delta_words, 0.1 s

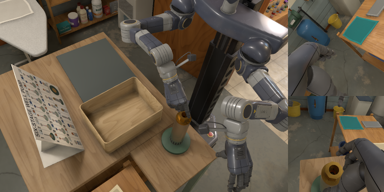R 207 830 551, 42 91 5, 11 0 -99, 53, tips 13 1 125, 16 94 126, 6 44 68, -10 41 60, -22 40 55. L 305 796 273, 0 100 1, -21 0 98, 96, tips 15 12 123, 21 -106 124, 4 -106 125, -13 -107 122, -28 -104 102. Base. Camera 1126, 4 81 58, 100 -5 0

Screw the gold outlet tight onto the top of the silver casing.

R right 2 up 23 away 40 tipaway 0 open 6t502495500i500502500m500500505r501498504l500500503 L away 1 tipaway 0 B500500500
